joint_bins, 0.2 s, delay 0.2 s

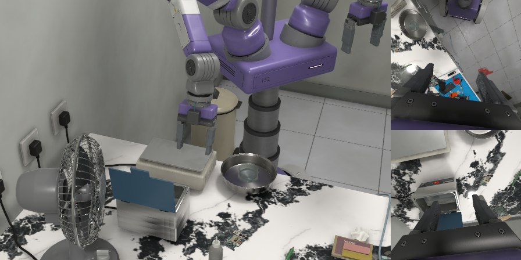R joints 71 30 40 103 -62 41 50, 390 -514 228, 17 -18 -97, 72 69 0, 70. L joints -32 30 1 86 -18 76 39, 429 -11 441, 0 0 -100, 0 100 0, 94. Torso joints 325. Camera 1452 -1097 1117, -72 40 -57, 47 88 2

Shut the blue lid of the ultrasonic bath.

131 136 130 96 137 135 101 190 128 128 128 128 128 128 128 255 128
